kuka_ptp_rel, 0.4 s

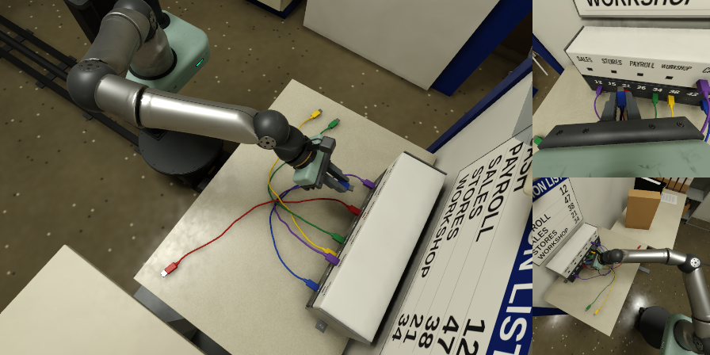R joints 57 68 84 84 97 -34 19, 780 -116 935, 78 20 -59, 25 -97 0, 15. Torso joints 385. Base. Camera 758 -433 1569, -19 34 -92, 83 55 3

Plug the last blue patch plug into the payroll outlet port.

PTP_REL {A1 -4.47, A2 -2.76, A3 -5.89, A4 -4.34, A5 -7.71, A6 -0.51, A7 15.57}
GRIP(0.2)
SET_torso({t1 -2.8})
